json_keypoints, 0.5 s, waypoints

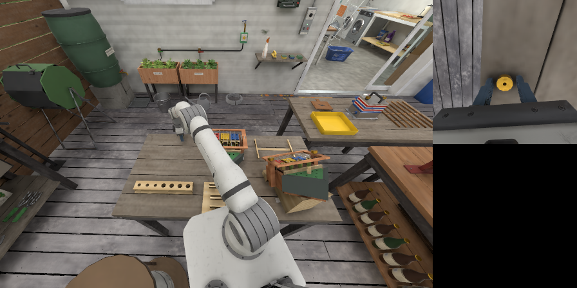R 758 154 16, 0 0 -100, -100 10 0, 43. Base. Head -17 50. Camera -2 127 789, 62 -19 -76, -29 -96 0
{"arm": {"points": [758.3, 154.6, 135.9, 789.6, 151.2, 15.9, 726.8, 157.2, 16.0]}, "base": [0.0, 0.0, 0.000], "head": [-0.299, 0.868]}

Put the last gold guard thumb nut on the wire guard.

{"arm": {"points": [758.2, 155.1, 135.9, 780.7, 152.5, 15.9, 735.9, 156.9, 15.8]}}
